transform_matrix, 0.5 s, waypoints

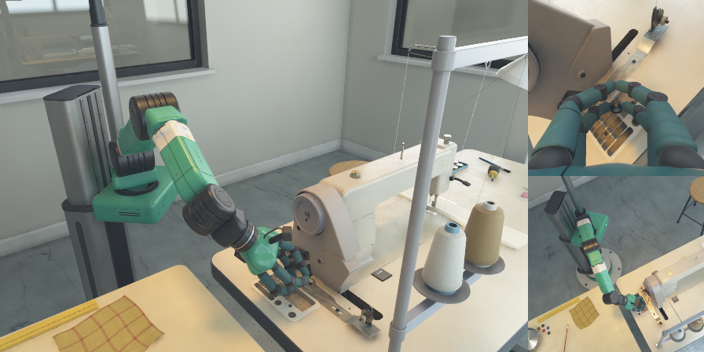R 606 -419 53, 64 23 -73, 0 -95 -30, 0, tips 18 -6 146, 18 7 146, -18 16 146, -18 -16 146. Camera 642 -1097 601, -14 90 -42, 99 15 -1
matrix: 0.770 0.004 0.638 0.606 -0.189 -0.954 0.234 -0.419 0.609 -0.301 -0.734 0.053; gripper: 0.000; thumb: 0.018 -0.006 0.146; index: 0.018 0.007 0.146; middle: -0.018 0.016 0.146; ring: -0.018 -0.016 0.146

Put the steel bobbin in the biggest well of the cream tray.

matrix: 0.846 0.321 0.426 0.626 0.279 -0.947 0.159 -0.419 0.454 -0.016 -0.891 0.038; thumb: 0.018 -0.004 0.145; index: 0.018 0.003 0.144; middle: -0.018 0.011 0.145; ring: -0.018 -0.010 0.144
